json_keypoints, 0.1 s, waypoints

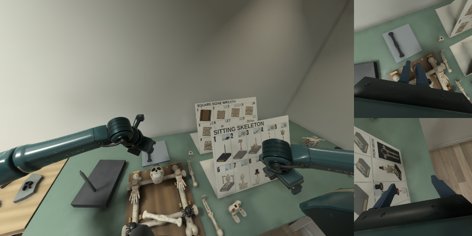R 261 -465 137, -2 -57 -82, -100 2 1, 92. L 494 9 171, 39 -30 -87, -61 -79 0, 15. Base. Camera 116 -22 569, 81 -21 -55, -25 -97 0
{"right": {"points": [262.9, -396.0, 235.2, 316.8, -465.7, 136.3, 204.8, -463.5, 137.3]}, "left": {"points": [447.9, 44.4, 275.4, 483.6, -5.1, 170.6, 504.9, 22.7, 170.6]}, "base": [0.0, 0.0, 0.000]}

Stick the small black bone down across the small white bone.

{"right": {"points": [263.4, -397.0, 235.8, 316.7, -465.8, 136.0, 204.7, -463.4, 137.3]}, "left": {"points": [501.4, 32.0, 236.6, 548.0, -5.6, 130.0, 561.1, 39.3, 130.2]}, "base": [0.3, -0.7, 0.000]}
